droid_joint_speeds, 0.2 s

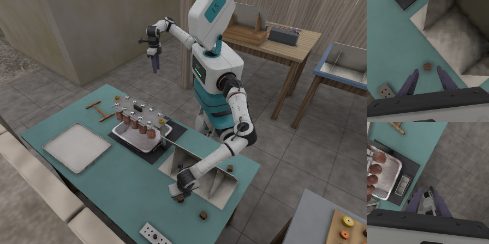R joints 120 65 -94 123 -67 102 95, 341 -270 301, 0 0 -100, -57 -82 0, 39. L joints 99 74 -120 68 -64 73 80, 432 538 76, 1 -24 -97, -100 -7 0, 61. Torso joints 392. Base. Camera 582 1033 1091, -22 -68 -70, -95 32 -1

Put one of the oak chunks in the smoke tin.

[0.00, -0.01, 0.00, -0.01, 0.00, 0.00, 0.00, 0.70, -0.09, -0.03, -0.02, -0.06, 0.07, -0.10, -0.02, 0.53, -0.001, 0.000, 0.000, 0.00]
